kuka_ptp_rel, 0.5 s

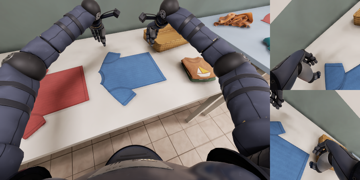R joints 77 26 -60 72 -126 76 -152, 708 -148 104, -1 0 -100, 98 18 -1, 30, tips 15 25 124, 21 69 125, 4 69 125, -12 70 122, -28 72 109. L joints 83 17 -69 59 47 -79 50, 741 127 100, 0 0 -100, -98 -18 0, 30, tips 15 -25 124, 21 -69 126, 4 -70 125, -12 -70 122, -28 -72 109. Torso joints 562. Base. Head -5 55. Camera 122 -6 463, 57 -5 -82, -9 -100 0

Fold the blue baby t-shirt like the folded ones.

R: PTP_REL {A1 -2.50, A2 -3.27, A3 -1.89, A4 -6.61, A5 -1.07, A6 -6.92, A7 -3.33}
R: GRIP(29.8)
L: PTP_REL {A1 -2.83, A2 -4.32, A3 -0.87, A4 -7.45, A5 -2.94, A6 4.85, A7 1.16}
L: GRIP(29.9)
